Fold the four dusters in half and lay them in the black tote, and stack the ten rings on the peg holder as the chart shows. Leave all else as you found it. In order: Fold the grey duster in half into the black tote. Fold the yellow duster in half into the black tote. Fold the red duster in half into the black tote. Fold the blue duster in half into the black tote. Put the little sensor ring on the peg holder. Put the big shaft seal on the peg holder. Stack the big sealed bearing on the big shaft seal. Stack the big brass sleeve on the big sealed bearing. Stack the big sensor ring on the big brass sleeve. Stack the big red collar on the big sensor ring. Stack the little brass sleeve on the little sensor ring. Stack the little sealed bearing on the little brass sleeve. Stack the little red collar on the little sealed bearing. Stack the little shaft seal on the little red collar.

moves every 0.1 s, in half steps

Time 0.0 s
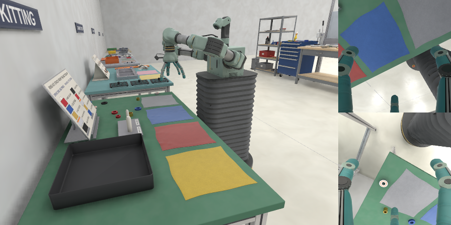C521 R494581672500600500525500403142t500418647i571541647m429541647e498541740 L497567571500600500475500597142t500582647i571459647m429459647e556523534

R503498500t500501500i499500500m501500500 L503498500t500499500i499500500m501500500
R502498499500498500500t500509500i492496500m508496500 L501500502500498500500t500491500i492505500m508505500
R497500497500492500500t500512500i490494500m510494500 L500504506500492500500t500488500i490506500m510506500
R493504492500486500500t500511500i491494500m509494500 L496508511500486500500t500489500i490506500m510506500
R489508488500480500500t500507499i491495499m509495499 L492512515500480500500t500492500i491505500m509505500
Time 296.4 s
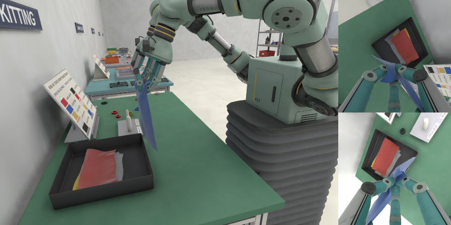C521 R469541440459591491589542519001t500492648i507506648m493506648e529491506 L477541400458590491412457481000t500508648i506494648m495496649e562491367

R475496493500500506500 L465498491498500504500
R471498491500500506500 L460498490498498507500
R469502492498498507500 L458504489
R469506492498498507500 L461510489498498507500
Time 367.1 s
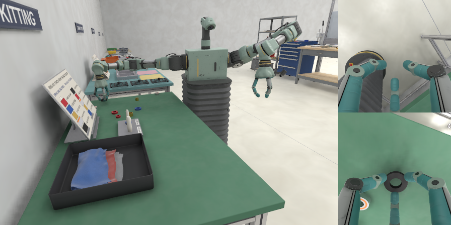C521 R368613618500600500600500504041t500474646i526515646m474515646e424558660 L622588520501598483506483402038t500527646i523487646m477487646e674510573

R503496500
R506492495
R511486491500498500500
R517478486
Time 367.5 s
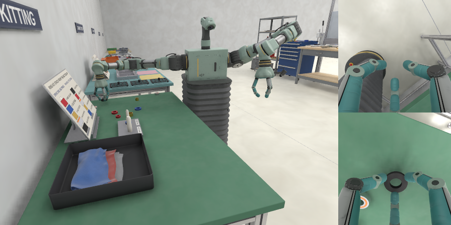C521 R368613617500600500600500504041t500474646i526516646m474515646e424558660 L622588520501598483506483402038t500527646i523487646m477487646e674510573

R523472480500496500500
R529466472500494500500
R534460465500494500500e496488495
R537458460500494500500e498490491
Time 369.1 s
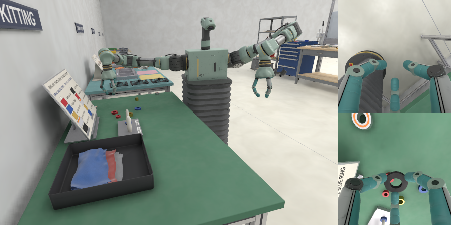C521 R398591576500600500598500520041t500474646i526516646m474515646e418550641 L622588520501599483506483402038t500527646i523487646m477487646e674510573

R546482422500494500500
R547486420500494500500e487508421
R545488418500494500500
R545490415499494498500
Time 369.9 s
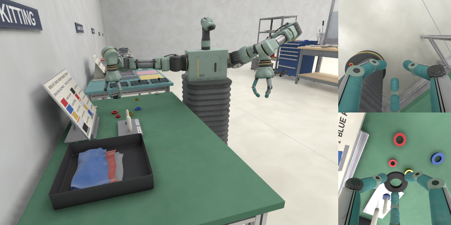C521 R414587544500600500596500527041t500475646i525516646m474516647e415551611 L622588520501598483506483402038t500527646i523487646m477487646e674510573

R545488418500494500500
R545492418500494500500
R544492419500494500500
R542494421499494498500e526492417 Le497500497
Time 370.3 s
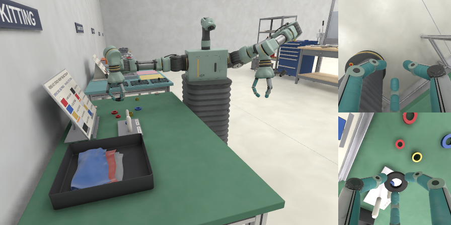C521 R422586528500600501595500531041t500475646i526516646m474516647e418552594 L622588520501598483506483402038t500527646i523487646m477487646e674510573

R539494423e528484423
R538496425498496501500e531476426
R538498427498496501500e532478430
R536498429498496501500e535478430
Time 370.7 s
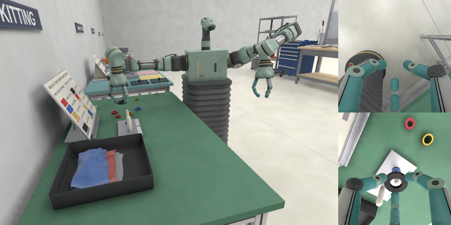C521 R429586514500600501594499534041t500475646i526516646m474516647e423549581 L622588520501598483506483402038t500527646i523487646m477487646e674510573

R535498427e541486425
R535500427498496501500
R536500429
R534500436e547486432
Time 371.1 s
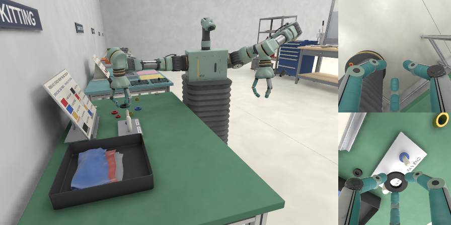C521 R435587500500600500593500536041t500475646i526516646m474516647e431546568 L622588520501598483506483402038t500527646i523487646m477487646e674510573

R529502442498498501500e545488442
R525504452e542492445
R518506460e537498454
R515510471
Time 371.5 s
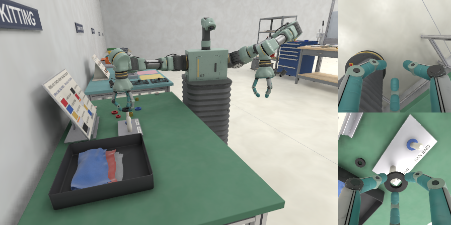C521 R440588490500600500593500537041t500475646i526516646m474516647e438545559 L623588520501598483506483402038t500527646i523487646m477487646e674510573

R510508481i489495497m512494496
R506508489
R503504495
hold
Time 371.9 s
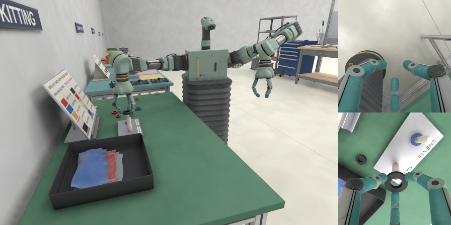C521 R441590486500600500593500537041t500475646i526516646m474516647e440545556 L623588520501599483506483402038t500527646i523487646m477487646e674510573

hold
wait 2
R503498503
R503500503
R503504503502498499500
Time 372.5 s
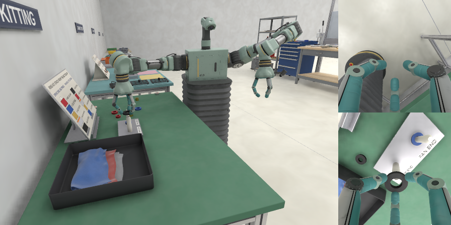C521 R441590486500600500593500537041t500475646i526516647m474516647e440546556 L623588520501598483506483402038t500527646i523487646m477487646e674510573

R500506503
R500508503
R500508503
R501508504
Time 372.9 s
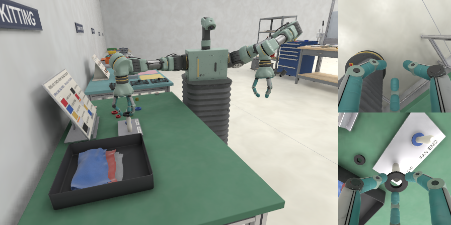C521 R441592486500600501593499538041t500475646i526516647m474516647e440547556 L623588520501598483506483402038t500527646i523487646m477487646e674510573

R501508504
R503508503
R503508503
R503508503
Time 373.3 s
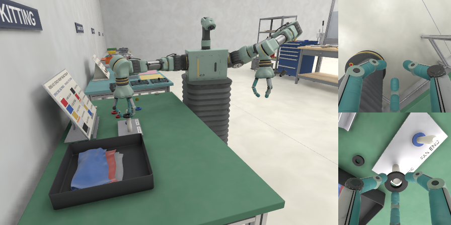C521 R441595486500600501593499538041t500475646i526516647m474516647e440548556 L623588520501598483506483402038t500527646i523487646m477487646e674510573

R503508503
R503508503
R503508503
R501506504
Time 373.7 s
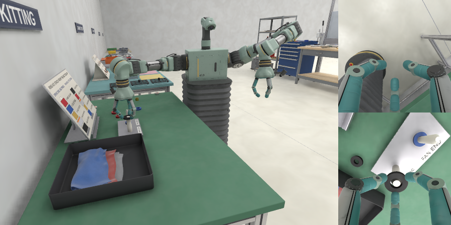C521 R441597486500600501593499538041t500475646i526516647m474516647e440549556 L623588520501598483506483402038t500527646i523487646m477487646e674510573

R500508503
R500508503
R501510502
R501510502
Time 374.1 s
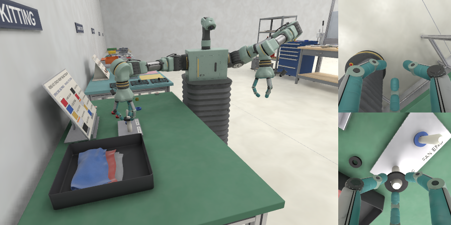C521 R441599486501600501593499538041t500475646i526517647m474516647e440550556 L623588520501598483506483402038t500527646i523487646m477487646e674510573

R501510502
R501510504
R501510504
R500510503
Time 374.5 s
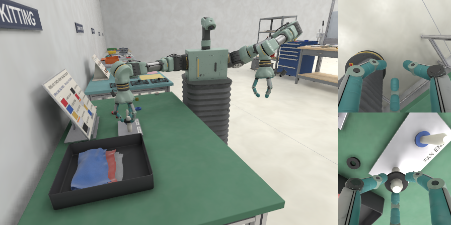C521 R441601486501600501593499537041t500475646i526517647m474517647e439552556 L623588520501599483506483402038t500527646i523487646m477487646e674510573

R501510502
R501510502t499508497m510493496
R501510502
R501510502m511493496
